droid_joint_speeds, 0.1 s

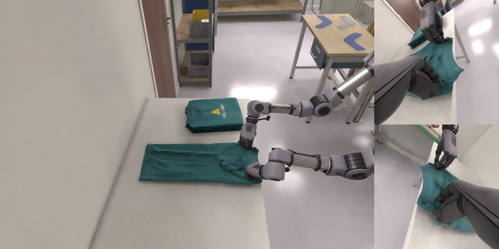R joints 35 -5 60 32 -82 -71, 593 -119 828, 0 2 -100, 30 95 2, 0, tips 16 46 120, 22 62 126, 5 61 125, -12 56 122, -30 56 110. L joints 27 -9 72 24 -78 -58, 580 101 830, 1 -1 -100, -50 87 -2, 0, tips 15 -48 120, 22 -61 125, 5 -61 125, -11 -55 122, -30 -55 109. Torso joints 504. Base. Camera 787 845 1868, 11 -73 -67, -99 -10 -6

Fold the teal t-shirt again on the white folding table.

[-0.30, 0.02, 0.65, 0.02, -0.18, 0.32, 1.00, 0.000, 0.000, 0.000, 0.000, 0.000, 0.000, 0.000, 0.000, 0.000, 0.000, 0.000, 0.000, 0.000, 0.000, 0.000, -0.10, 0.04, 0.32, 0.08, -0.22, 0.12, 1.00, 0.000, 0.000, 0.000, 0.000, 0.000, 0.000, 0.000, 0.000, 0.000, 0.000, 0.000, 0.000, 0.000, 0.000, 0.000, 0.000, 0.000, 0.000, 0.00]
